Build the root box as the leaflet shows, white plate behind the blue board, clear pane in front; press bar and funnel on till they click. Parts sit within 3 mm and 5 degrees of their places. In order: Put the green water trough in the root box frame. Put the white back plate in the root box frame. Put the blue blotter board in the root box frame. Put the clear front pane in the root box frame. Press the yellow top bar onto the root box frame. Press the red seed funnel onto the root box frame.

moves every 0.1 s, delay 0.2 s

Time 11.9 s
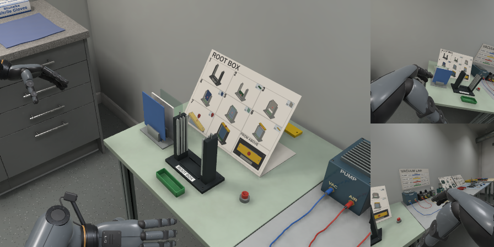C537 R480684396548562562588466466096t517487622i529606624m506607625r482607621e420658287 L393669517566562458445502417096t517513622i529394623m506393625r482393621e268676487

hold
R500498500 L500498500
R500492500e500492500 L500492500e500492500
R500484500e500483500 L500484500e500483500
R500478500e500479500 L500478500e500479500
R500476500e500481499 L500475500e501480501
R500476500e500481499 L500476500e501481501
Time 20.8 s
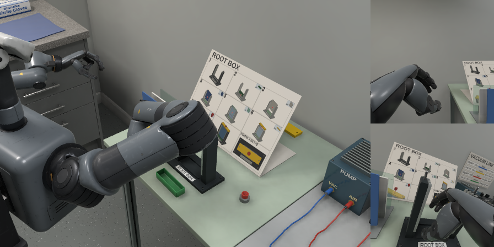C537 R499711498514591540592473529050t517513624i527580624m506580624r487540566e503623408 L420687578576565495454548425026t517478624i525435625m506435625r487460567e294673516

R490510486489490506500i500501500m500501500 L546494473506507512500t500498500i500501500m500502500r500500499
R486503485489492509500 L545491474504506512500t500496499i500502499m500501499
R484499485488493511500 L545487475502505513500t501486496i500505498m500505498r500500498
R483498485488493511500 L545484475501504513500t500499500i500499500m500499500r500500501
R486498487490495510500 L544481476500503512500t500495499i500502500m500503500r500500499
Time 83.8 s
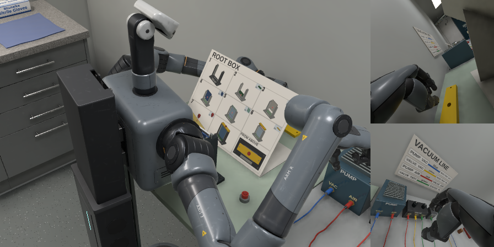C537 R598657421524597504596476512054t517511624i527581625m506582625r487540566e522673361 L596717562542582463429556543012t517468623i525439624m506439624r487460567e473684596

hold
hold
L503508494500497500500
L505515488500494500500
L504518489500495500500
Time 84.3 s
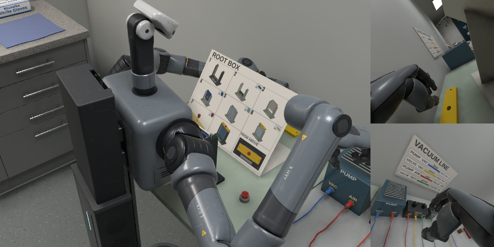C537 R598657421524597504596476512054t517511624i527581625m506582625r487540566e522673361 L597717561543582462429557542012t517468623i525439624m506439624r487460567e474685596

L503517494500497500500
L501515497500498500500
L500512499
hold
L500502500
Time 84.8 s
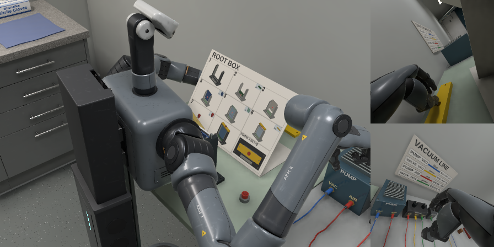C537 R598657421524597504596476512054t517511624i527581625m506582625r487540566e522673361 L598726557545582465426557537012t517468623i525439624m506439624r487460567e474690594

L500502500
hold
Lt499502501
Lt499503501
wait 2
L494501507t500504501
L488501514500501500500
L484501518
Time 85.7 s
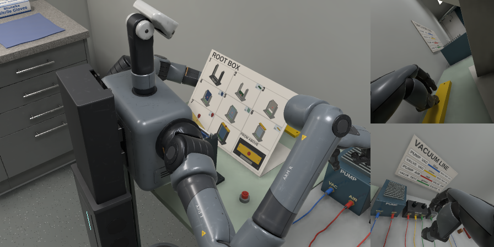C537 R598657421524597504596476512054t517511624i527581625m506582625r487540566e522673361 L598727557545582465426557537011t517466623i525439624m506439624r487460567e474691593

L483501520500501500500t499504501
L483501521500502500500
L483501520
L482501520t499504501
L482501520499501500500t499505501
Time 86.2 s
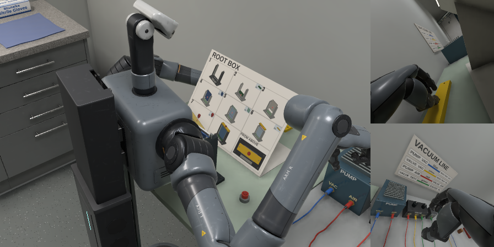C537 R598657421524597504596476512054t517511624i527581625m506582625r487540566e522673361 L589727568545582464427557539011t517467623i525439624m506439624r487460567e466690595

L482501521499502500500
L483501521
L483501521500501501500t499505501
L483502520500501501500
L482502520500501500500e488501500
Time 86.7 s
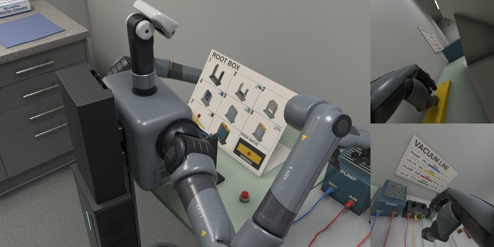C537 R598657421524597504596476512054t517511624i527581625m506582625r487540566e522673361 L580727578544582463428557540012t517467624i525439624m506439624r487460567e459689597

L482501521500501500500t499505501
L482501521
L483502520t499505501
L483502520
L483502520
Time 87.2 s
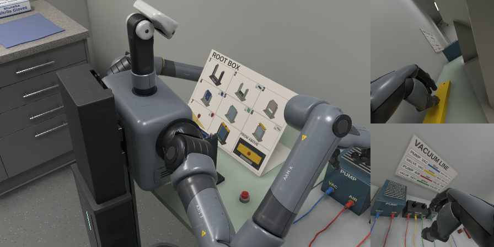C537 R598657421524597504596476512054t517511624i527581625m506582625r487540566e522673361 L571727589544582462429557541012t517468624i525439624m506439624r487460567e452688598

L482502521500499500500
L482501521
L482502520
L482502520500499500500
L482501521
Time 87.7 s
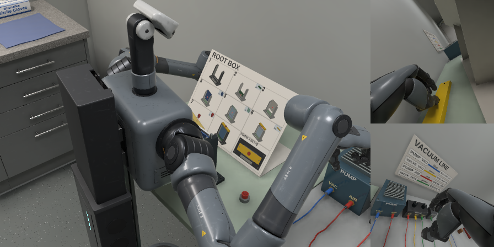C537 R598657421524597504596476512054t517511624i527581625m506582625r487540566e522673361 L561727600544582463428557540012t517467624i525439624m506439624r487460567e446686598

L482502521500499501500t499506500
L483502520500499501500
L482501520500499500500
L482501520500499500500
L483502520500499500500t499505501
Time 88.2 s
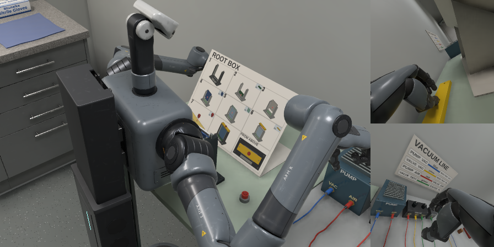C537 R598657421524597504596476512054t517511624i527581625m506582625r487540566e522673361 L552727611545582464427557539013t517468623i525439624m506439624r487460567e442684598

L485502518500499500500
L486502516
L492502510t499504502
hold
hold
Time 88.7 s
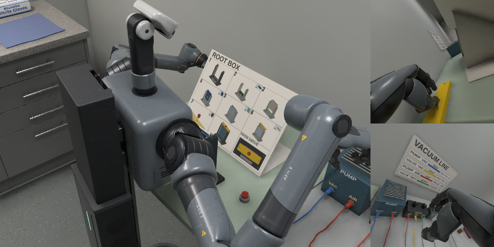C537 R598657421524597504596476512054t517511624i527581625m506582625r487540566e522673361 L544727620546582465427557538013t517468623i525439624m506439624r487460567e440682598

L500502500
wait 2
L500492501t499510500i500495500m500495500
L500481501500499500500t499518500i501489500m500489500
L501475500502497501500t500517499i501485500m500485500
L500477498504493502500t501513499i502483500m500483500
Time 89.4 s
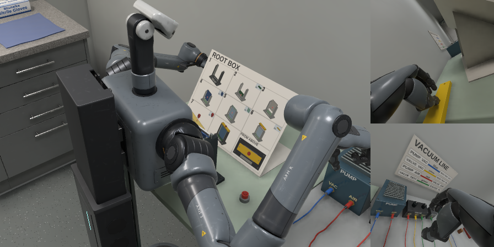C537 R598657421524597504596476512054t517511624i527581625m506582625r487540566e522673361 L544726620545582465427557538017t516471624i525438624m506438624r487460567e439682598

L501485497505489504500i501489500
L501495498506486505500t501503500
L501500498506484504500
L500501498505484504500
L499501498504483503500
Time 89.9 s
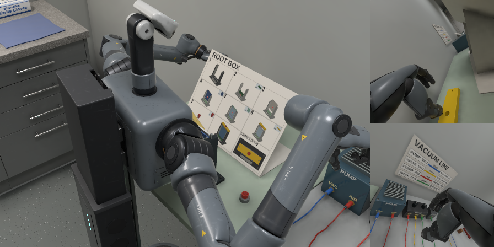C537 R598657421524597504596476512054t517511624i527581625m506582625r487540566e522673361 L545717620545587478418550529056t517490623i527418624m506417624r487460567e430671598

L499501499503483502500
L498502499501483502500
L498502501501482502500
L499503502500482503500
L500503503499483503500
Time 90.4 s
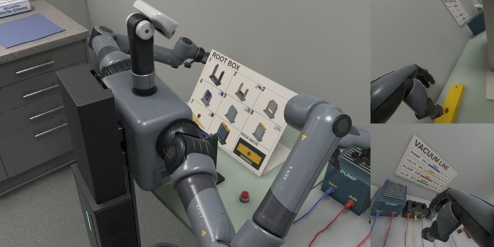C537 R598657421524597504596476512054t517511624i527581625m506582625r487540566e522673361 L544718620544590497410544507056t517490624i527418624m506417624r487460567e422662596

L500502504499483504500
L500502505499483504500
L500500507498483503500
L499501507498484504500
L499502506499488504500
